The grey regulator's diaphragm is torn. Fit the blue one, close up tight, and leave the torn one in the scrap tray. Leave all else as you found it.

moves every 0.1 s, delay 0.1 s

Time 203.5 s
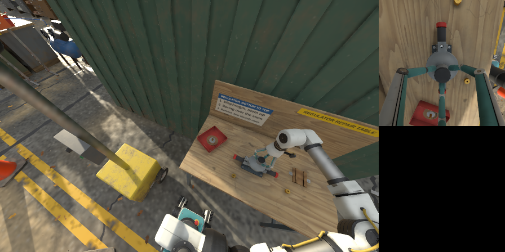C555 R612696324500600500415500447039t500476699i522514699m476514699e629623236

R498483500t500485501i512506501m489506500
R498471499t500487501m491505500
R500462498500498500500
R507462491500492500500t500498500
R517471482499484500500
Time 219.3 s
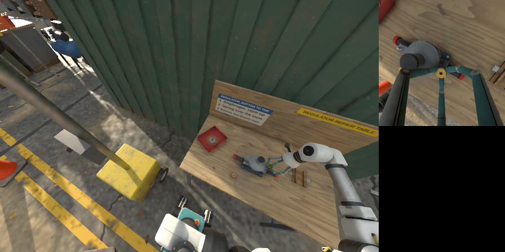C555 R628704317484598508572517433021t500482699i514509697m485508699e636640222

R499498500489567506500t500520493i480487492m525486489e499497499
R499498499489567506500
R498497499489566506500
R498498500489566506500i481486493m526486488e499496501
R499498500489566506500
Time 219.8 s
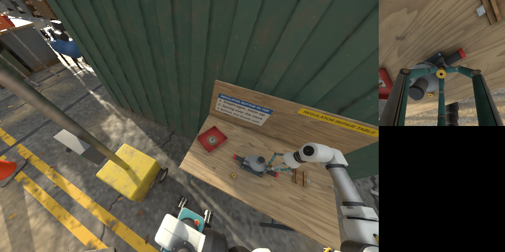C555 R628703316484598508489506401021t500483698i513509697m484508700e635638221

R499498500489567505500
R499498499489567506500t500518494i480485492m526484487
R499498499490567506500e499495500
R499499499490567506500
R499499499489567506500
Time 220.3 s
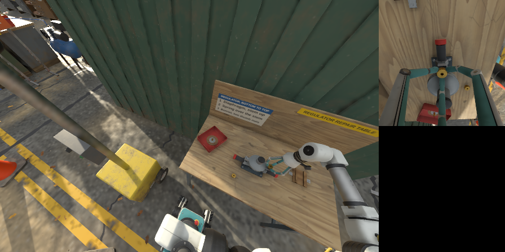C555 R628703316484598508409489459021t500484698i515509698m485510699e635636221

R499499499489566506500i478485490m525482487
R499499499489566506500
R499499499489566506500e499496501
R499499499489567507500t500516495i476486490
R499498499490565507500
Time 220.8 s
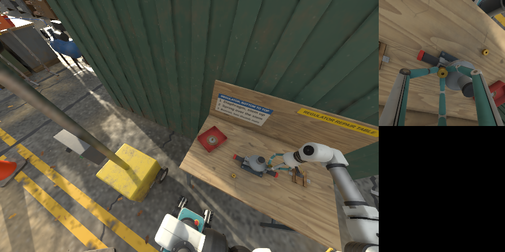C555 R628703316484598508420482558021t500484698i516509699m486510699e635634221

R499498499491557507500
R499499499493546506500i474486489m522482488
R499499499496529504500e500499498
hold
hold
